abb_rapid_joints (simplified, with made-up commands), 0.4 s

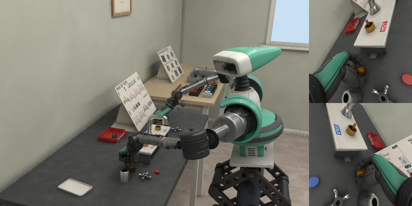R joints 118 69 -127 108 98 -33 -13, 508 -238 21, 0 0 -100, 71 71 0, 22, tips 14 28 124, 24 65 125, 6 64 125, -10 43 56, -22 42 51. L joints 107 71 -114 108 95 -37 -13, 509 242 21, 0 0 -100, -71 70 0, 37, tips 15 -21 125, 23 -73 125, 6 -73 125, -10 -41 66, -21 -39 60. Torso joints 214. Base. Camera -2 1510 812, 29 -90 -33, -95 -31 2
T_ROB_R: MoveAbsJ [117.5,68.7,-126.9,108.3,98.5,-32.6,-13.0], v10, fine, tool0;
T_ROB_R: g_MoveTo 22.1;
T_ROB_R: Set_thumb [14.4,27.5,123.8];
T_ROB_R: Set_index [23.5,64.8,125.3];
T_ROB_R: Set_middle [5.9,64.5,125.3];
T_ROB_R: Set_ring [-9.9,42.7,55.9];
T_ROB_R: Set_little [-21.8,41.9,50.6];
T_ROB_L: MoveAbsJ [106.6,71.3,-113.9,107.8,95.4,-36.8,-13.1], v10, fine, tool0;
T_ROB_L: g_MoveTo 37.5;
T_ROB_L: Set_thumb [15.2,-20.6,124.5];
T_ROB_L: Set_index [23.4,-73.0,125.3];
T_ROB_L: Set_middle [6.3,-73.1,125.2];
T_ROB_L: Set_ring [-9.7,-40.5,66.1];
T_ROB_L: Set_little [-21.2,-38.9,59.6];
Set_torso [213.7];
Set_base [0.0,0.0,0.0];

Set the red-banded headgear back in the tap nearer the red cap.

T_ROB_R: MoveAbsJ [117.6,68.8,-126.9,108.3,98.5,-32.8,-13.0], v10, fine, tool0;
T_ROB_R: g_MoveTo 7.1;
T_ROB_R: Set_thumb [16.4,41.5,119.8];
T_ROB_R: Set_index [22.2,56.6,122.6];
T_ROB_R: Set_middle [6.2,58.1,123.0];
T_ROB_R: Set_ring [-10.2,42.2,56.1];
T_ROB_R: Set_little [-21.4,41.7,50.9];
T_ROB_L: MoveAbsJ [106.6,71.3,-114.0,108.0,94.7,-36.6,-12.0], v10, fine, tool0;
T_ROB_L: g_MoveTo 27.0;
T_ROB_L: Set_thumb [15.2,-25.6,124.5];
T_ROB_L: Set_index [23.4,-68.0,125.3];
T_ROB_L: Set_middle [6.3,-68.1,125.2];
T_ROB_L: Set_ring [-9.7,-40.6,66.5];
T_ROB_L: Set_little [-20.6,-39.0,59.6];
